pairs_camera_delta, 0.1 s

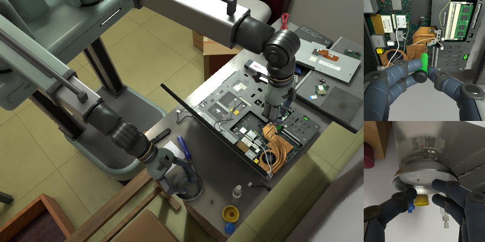R 15 188 802, 68 62 39, 50 -78 38, 20, tips 0 -19 146, 12 18 147, -12 18 147. L 279 -16 768, 27 57 77, 75 -63 21, 6, tips 0 11 145, 12 -11 146, -12 -14 146. Camera 828, -10 -48 -87

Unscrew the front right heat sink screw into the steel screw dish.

R: position x=+1 y=+0 z=+0 grip=+1 thumb thumb_x=+0 thumb_y=+0 thumb_z=+0 index index_x=+0 index_y=+0 index_z=+0 middle middle_x=+0 middle_y=+0 middle_z=+0 | L: position x=+4 y=+0 z=+4 rotation rx=-10.6 ry=-22.9 rz=-31.0 grip=-6 thumb thumb_x=+0 thumb_y=-16 thumb_z=-8 index index_x=+0 index_y=+12 index_z=-5 middle middle_x=+0 middle_y=+14 middle_z=-5
